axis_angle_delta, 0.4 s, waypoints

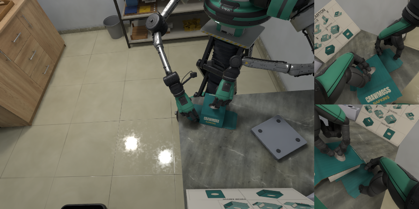R 437 81 18, -25 20 -95, 57 82 3, 50, tips 16 17 124, 24 81 125, 7 83 124, -10 41 64, -21 39 58. L 351 151 66, 6 -12 -99, -93 -37 -1, 3, tips 16 -38 122, 23 -57 124, 6 -55 124, -10 -40 65, -21 -39 59. Base. Camera 854 318 834, -35 -43 -83, -65 75 -12

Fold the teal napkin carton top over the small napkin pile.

right position: -0.3 -0.2 -1.1; rotation: -0.73 0.68 0.01 0.8; gripper: 5.5; thumb: -0.1 -0.5 0.1; index: 0.0 0.0 0.0; middle: -0.1 -0.2 0.1; ring: 0.0 0.0 0.0; little: 0.0 0.0 0.0
left position: -0.4 -0.1 -0.2; rotation: -0.38 0.93 0.00 2.2; gripper: 0.0; thumb: 0.1 -0.7 -0.1; index: 0.0 0.4 -0.1; middle: -0.1 0.3 0.0; ring: 0.0 0.0 -0.4; little: 0.2 0.0 -0.4
base: 0.0 0.0 0.0
